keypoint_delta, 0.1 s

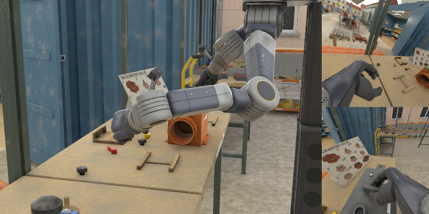R 168 307 1834, -59 79 16, 30 3 95, 9, tips 15 34 124, 24 57 126, 6 58 125, -10 43 56, -22 42 51. L -64 293 1047, 27 58 77, 95 -1 -32, 28, tips 15 -25 125, 24 -68 126, 7 -68 125, -10 -40 66, -22 -39 60. Base. Camera 544, 0 21 98, 100 0 0

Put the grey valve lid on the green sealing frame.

R489500488503500509497499492t504520493i498490496m499492496r500500500l500500500 L500500500496500501505500498t500500500i500500500r500500499l500500500 B500500500
